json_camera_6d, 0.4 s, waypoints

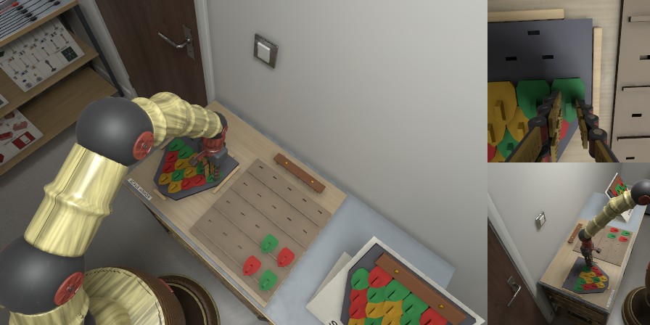R -116 42 1087, -10 54 84, 76 59 -29, 20. Base. Camera 1042, 2 -46 -89
{"arm": {"position": [-0.116, 0.042, 1.087], "rotation": [0.644, -0.606, 0.467, 0.758, 0.586, -0.286], "gripper": 0.020}, "base": [0.000, 0.000, 0.000]}

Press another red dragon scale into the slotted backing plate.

{"arm": {"position": [-0.094, 0.071, 1.039], "rotation": [0.644, -0.606, 0.467, 0.758, 0.586, -0.285], "gripper": 0.020}, "base": [0.000, 0.000, 0.000]}
